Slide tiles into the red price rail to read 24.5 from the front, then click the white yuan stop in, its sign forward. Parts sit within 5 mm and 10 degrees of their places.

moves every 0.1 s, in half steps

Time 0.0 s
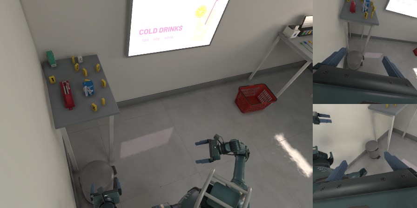C551 R601770384420560504513511599110e688795404 L479777338482554582597497523110e502799239

hold
R500496500 L500496500
R500490500e500490500 L500490500e500490500
R500478500e500478500 L500480500e502476499
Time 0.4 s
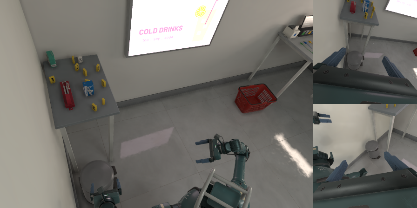C551 R601768384420560504513511599110e688794404 L479775338482554582597497523110e502798239

R500468500e500468500 L500468500e502466499
R500460500e500460500 L500458500e500458500
R500452500e500452500 L500452500e498454501
R500446500e496448501 L500446500e494454505
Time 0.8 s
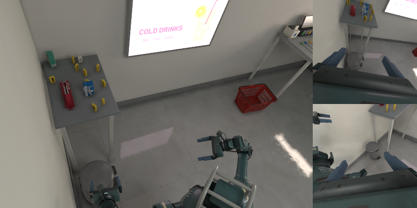C551 R601759384420560504513511599110e688785404 L479766338482554582597497523110e502790239

R500448500e496450501 L500448500e494454505
R500454500e500454500 L500454500e500456500
R500456500e500454500 L500456500e500454500
R500458500e500458500 L500458500e502456499
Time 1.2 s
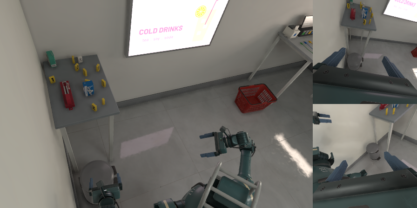C551 R601748384420560504513511599110e688775404 L479755337482554582597497523110e501780240

R500458500e500458500 L500458500e500458500
R500460500e502458501 L500460500e501460498
R500462500e502462501 L500462500e500462500
R500456500e500458500 L500456500e500458500
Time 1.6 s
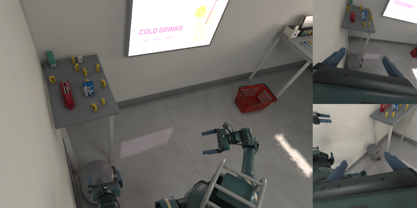C551 R601740384420560504513511599110e688766404 L479747337482554582597497523110e501771240

R500454500e500454500 L500454500e500454500
R500456500e500456500 L500456500e502454499
R500456500e500456500 L500456500e500456500
R500456500e500456500 L502456501e500456500
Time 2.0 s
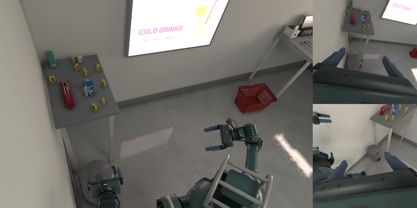C551 R601730384420560504513511599110e688756404 L479737338482554582597497523110e501761240

R500458500e500456500 L500458500e500456500
R500460500e500460500 L500460500e500460500
R500464500e500462500 L500464500e500464500
R500462500e500462500 L500462500e500462500
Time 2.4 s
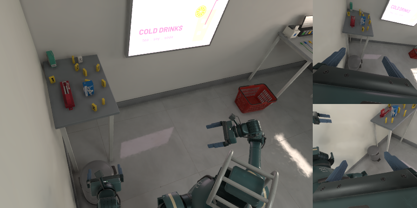C551 R601722384420560504513511599110e688748404 L479729338482554582597497523110e501752240

R500464500e500464500 L500464500e502464499
R500472500e504470499 L500472500e508464494
R501484498e504480499 L500484500
hold
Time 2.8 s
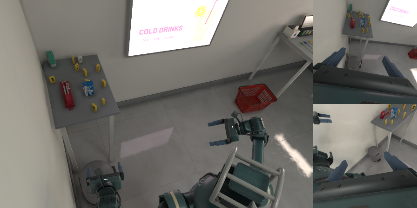C551 R601717384420560504513511599110e688741404 L479724337482554582597497523110e503745239

hold
hold
hold
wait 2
B501498502
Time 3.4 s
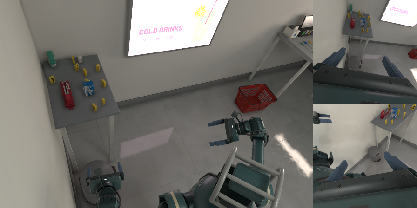C551 R601717384420560504513511599110e688741404 L479724337482554582597497523110e502745239

B502496505
B504494507
B505493509
R499500502 B506492511
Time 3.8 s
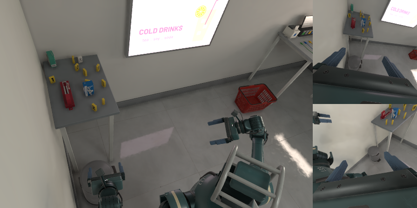C551 R601716385420560503511511599110e688741407 L480724337480554582597497525110e505745239

B507490513
B508488515
B509486517
B510485519
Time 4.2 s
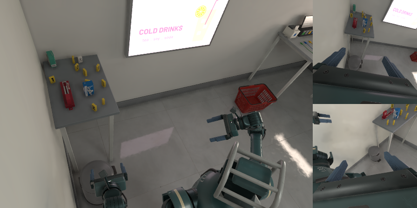C551 R601717390420560499507511599110e687741415 L483724336477554581596497529110e512745239

B511484521
B513482523
B514480525
B515479527
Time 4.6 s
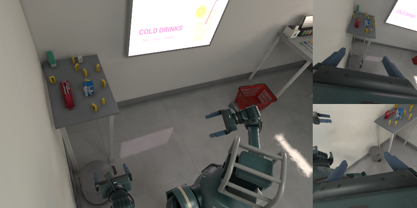C551 R601716396420560494500511599110e685741427 L486724334471554579593497536110e522745240

B515478529
B516476530
B517475532
B519473534
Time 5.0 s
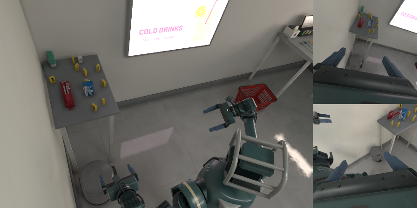C551 R601716404421560487491511599110e681741443 L492724333464554576590497544110e536745241

B520472536
B521471537
B521470539
B522469540
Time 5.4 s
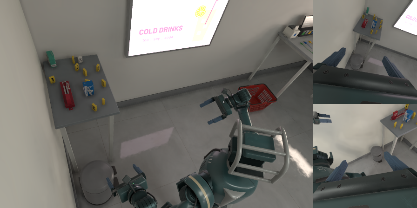C551 R598716415423560478480511597110e675741462 L498724331456554572584497554110e552745246

B523468541
B524467542
B524466544
B525465546
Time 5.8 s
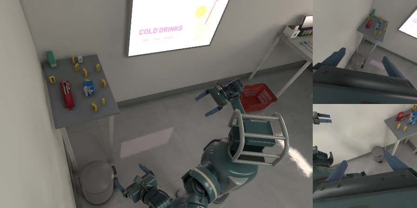C551 R595716426426560468468511594110e664741483 L506724331447554566577497564110e570745253

B526465546
B526464547
B526463548
B527462549
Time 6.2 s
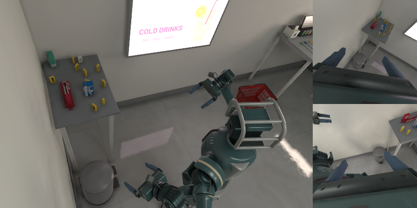C551 R589716438431560458455511589110e650741504 L514724331439554558567497574110e589745263

B528462550
B528461550
R498500499 B529461551
B529460551
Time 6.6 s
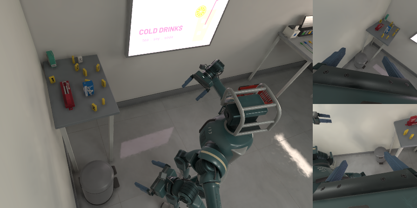C551 R581716450438560448442511581110e631741524 L523724333431554548555497583110e607745277

B529460552
B529460552
B529460552
B529460553
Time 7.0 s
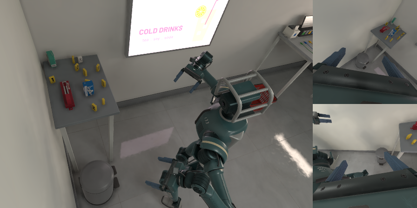C551 R571716461447560440431511571110e609741542 L532724336424554537542497591110e624745294

B530460553
B530460552
B529459552
B529459553
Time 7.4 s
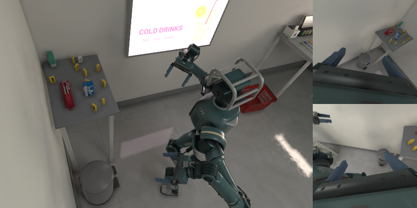C551 R559716470457560432420511559110e584741556 L540724341419554524527497596110e637745313

B529460553
B529460552
B529460551
B529461551
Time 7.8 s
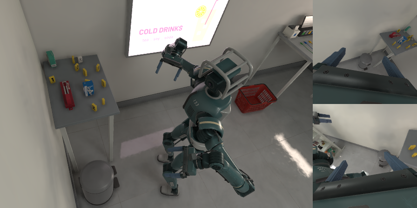C551 R546716477468560426412511546110e558741566 L547724347417554512512497599110e648745335

B528461551
B527462549
B527462549
B527464547
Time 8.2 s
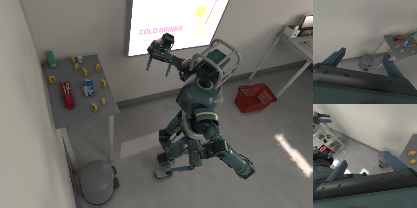C551 R533716482480560422406511533110e531741572 L554723354416554499497497600110e655745356

B526464547
B525465546
B525465545
B524466543
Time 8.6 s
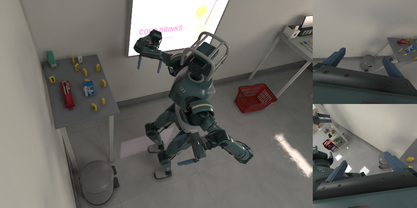C551 R520716485490560420403511520110e506741573 L558723360417554487483497599110e658745377

B524467542
B523468541
B522470540
B521471538
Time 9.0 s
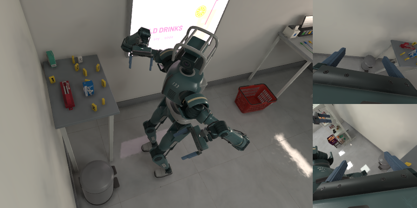C551 R508716486500560420401511507110e484741572 L561724367419554477471497596110e659745396

B520472536
B519473535
B518474533
B517475532
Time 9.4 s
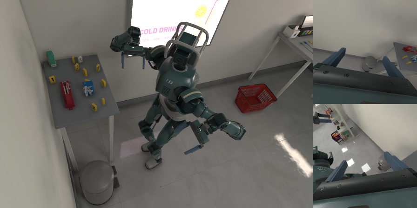C551 R498716486509560420401511497110e465741568 L564723373422554469462497592110e657745411

B516476530
B515478528
B514480526
B513481524
